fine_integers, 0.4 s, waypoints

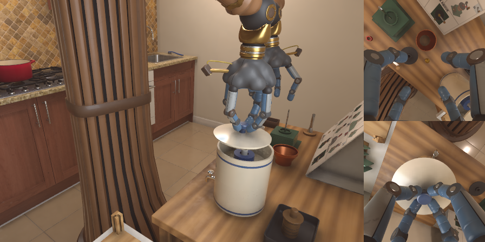R 574 81 269, -1 -1 -100, 0 100 -1, 24, tips 0 -20 178, 21 1 178, 0 23 179, -23 2 179. L 486 371 269, 19 6 -98, 93 30 20, 99, tips 0 59 179, 59 0 179, 0 -59 179, -59 0 178. Base. Camera 951 -454 545, -71 59 -39, 64 77 1
57373,8081,26909,-8,-31317,137,2393,0,-2040,17757,2077,143,17846,3,2313,17858,-2322,175,17856,48646,37081,26911,17818,24371,2448,9905,0,5927,17856,5939,-11,17878,-34,-5937,17877,-5915,22,17838,0,0,0

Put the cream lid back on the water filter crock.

57764,9605,24924,-16,-31395,20,943,400,64,16455,-323,258,16447,-490,-1183,15459,878,286,15758,47543,40105,26939,17972,24332,2558,9905,0,5937,17854,5949,-11,17871,-26,-5949,17870,-5945,16,17827,1,3,0
